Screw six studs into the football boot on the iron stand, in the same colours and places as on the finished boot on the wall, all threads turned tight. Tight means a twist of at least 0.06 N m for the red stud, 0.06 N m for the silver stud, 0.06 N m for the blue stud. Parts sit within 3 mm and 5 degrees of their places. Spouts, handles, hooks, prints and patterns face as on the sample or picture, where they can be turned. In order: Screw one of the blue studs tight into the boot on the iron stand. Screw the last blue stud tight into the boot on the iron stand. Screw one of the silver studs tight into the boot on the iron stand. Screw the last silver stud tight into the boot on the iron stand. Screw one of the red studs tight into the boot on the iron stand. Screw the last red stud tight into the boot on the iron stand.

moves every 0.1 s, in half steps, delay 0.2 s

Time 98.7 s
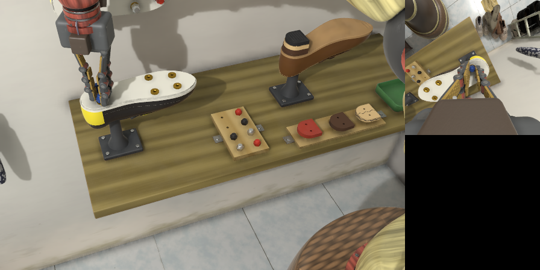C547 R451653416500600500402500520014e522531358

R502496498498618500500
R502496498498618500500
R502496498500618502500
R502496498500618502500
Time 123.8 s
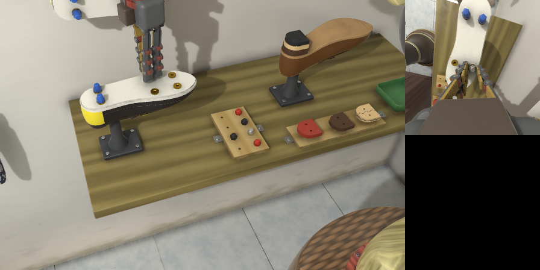C547 R475653436500600499434501575022e533529367

hold
hold
R502496500500502502489
hold
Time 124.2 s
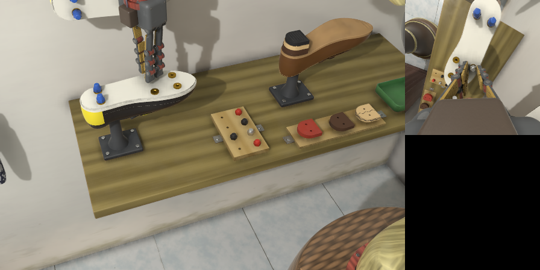C547 R475653436500600500426500568023e533529366

R502496498500500500500
hold
hold
hold
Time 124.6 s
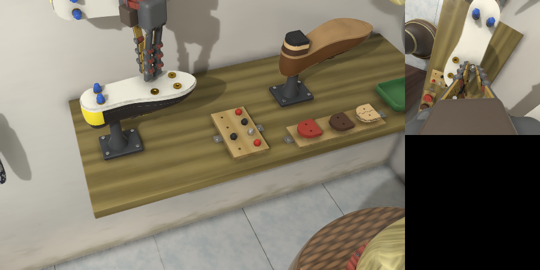C547 R475653436500600500427500568015e533529366

R505498497500506500500
R505498497500528500496
R503498496498554500500
R503498496498584500500
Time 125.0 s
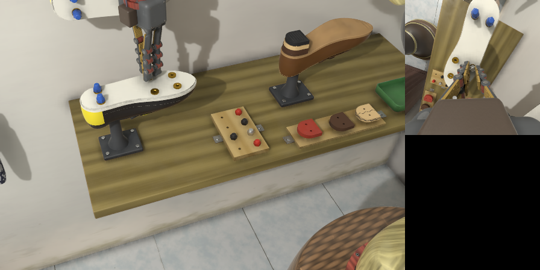C547 R475653436500600500432500573015e533529366

R503498496498606502500
R503498496500616502500
R503498496498618502500
R502498498498618500500
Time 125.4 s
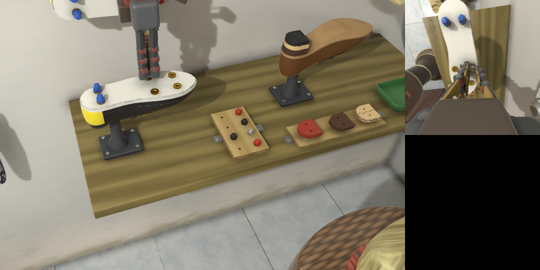C547 R475653436500600500483500599015e533529366

R502498498498618500500
R502498498500618502500
R502498498500618502500
R502498498500620502500
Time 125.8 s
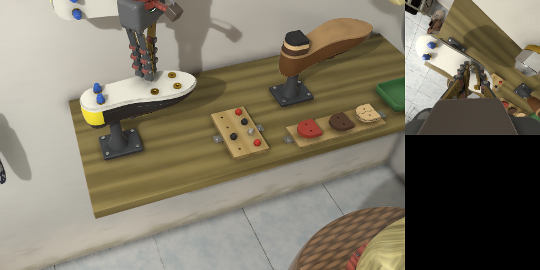C547 R475653436500600500561500579015e533529366

R502498498498620502500
R502498498498618502500
R504498499498618502500
R504498499500618500500
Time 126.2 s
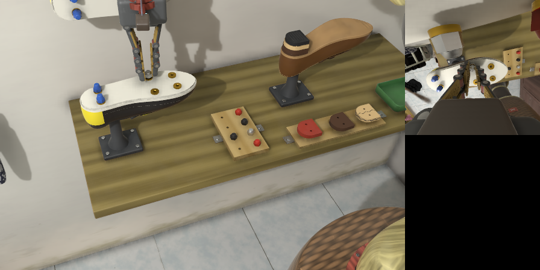C547 R475653436500600500600500497015e533529366

R504498499500618500500
R504498499500618500500
R504498499500618502500
R504498499500618500500
